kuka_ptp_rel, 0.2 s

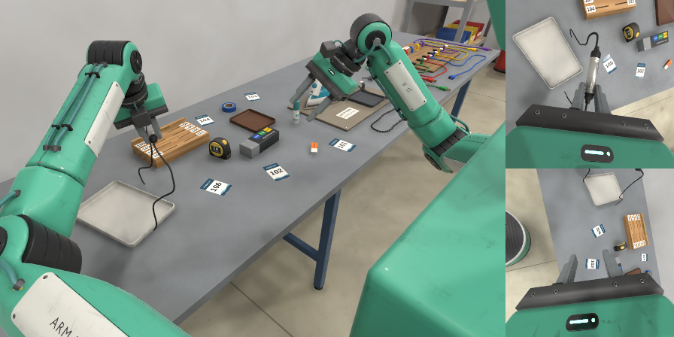R joints 44 47 -11 121 -103 102 131, 550 -285 298, 43 42 -80, 88 -1 47, 50. L joints 84 14 -65 69 76 -89 30, 746 14 266, 21 -28 -94, -38 -91 18, 18. Torso joints 616. Base. Camera 98 307 663, 59 -55 -59, -69 -72 -2

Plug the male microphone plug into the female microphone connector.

R: PTP_REL {A1 4.87, A2 3.08, A3 -5.28, A4 -3.69, A5 6.02, A6 0.70, A7 2.53}
L: PTP_REL {A1 1.13, A2 -0.35, A3 -1.63, A4 -1.13, A5 -3.84, A6 -0.01, A7 6.62}
L: GRIP(0.0)
